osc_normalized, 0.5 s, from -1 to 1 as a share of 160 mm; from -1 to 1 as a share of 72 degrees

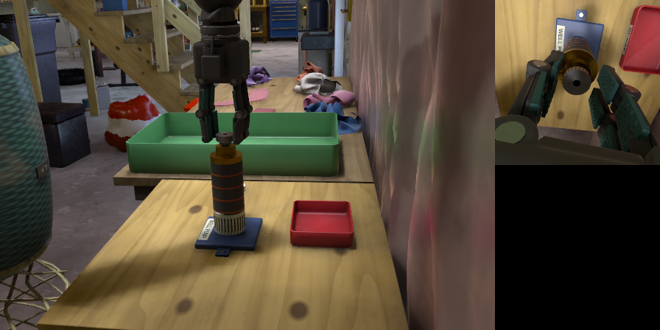R 606 -195 200, 0 0 -100, 95 -32 0, 42. Base. Camera 645 -1019 418, 0 95 -33, 100 -1 -4

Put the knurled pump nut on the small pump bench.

[0.001, 0.000, 0.001, -0.004, 0.000, -0.229, 1.00, 0.000, 0.000, 0.000]
